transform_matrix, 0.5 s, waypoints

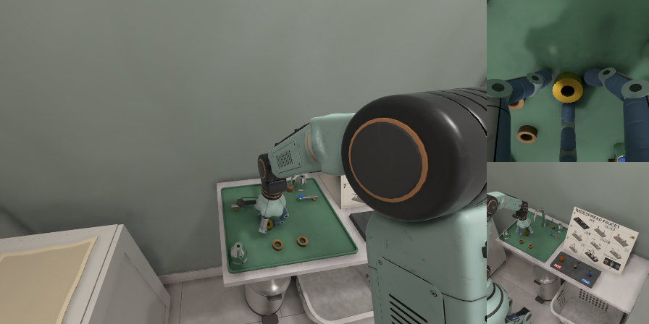R 434 55 22, 0 0 -100, 84 -55 0, 44, tips 0 -30 147, 26 15 147, -26 16 147. Base. Camera 59 196 604, 77 -12 -63, -16 -99 0
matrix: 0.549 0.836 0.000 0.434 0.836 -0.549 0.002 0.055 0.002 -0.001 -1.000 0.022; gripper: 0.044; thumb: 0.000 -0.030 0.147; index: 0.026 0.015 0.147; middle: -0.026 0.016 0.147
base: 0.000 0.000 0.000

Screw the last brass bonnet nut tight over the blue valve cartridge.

matrix: 0.549 0.836 0.002 0.434 0.836 -0.549 0.004 0.055 0.004 0.000 -1.000 0.022; gripper: 0.014; thumb: 0.000 -0.005 0.139; index: -0.001 -0.001 0.135; middle: 0.001 0.000 0.135
